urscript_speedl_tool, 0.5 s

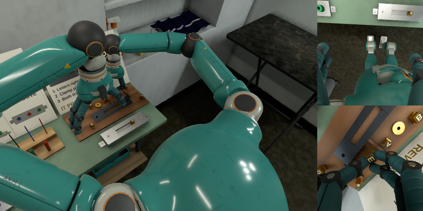R -127 704 663, -3 100 -2, -99 -3 12, 2, tips 0 -10 146, 12 14 147, -12 5 146. L -112 489 368, 0 100 0, 76 0 65, 126, tips 0 75 145, 12 -74 147, -12 -74 147. Base. Camera 1540, 8 76 64, 99 -10 0

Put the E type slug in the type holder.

speedl(in_tool([0.127, -0.070, -0.004, -0.06, 0.19, -1.87]), a=5) # right
rq_move(255) # right
set_thumb([0.000, 0.000, 0.000]) # right
set_index([0.000, 0.000, 0.000]) # right
set_middle([0.000, 0.000, 0.000]) # right
speedl(in_tool([0.000, 0.000, 0.000, 0.00, 0.00, 0.00]), a=5) # left
rq_move(0) # left
set_thumb([0.000, 0.000, 0.000]) # left
set_index([0.000, 0.000, 0.000]) # left
set_middle([0.000, 0.000, 0.000]) # left
set_base([0.000, 0.000, 0.000])
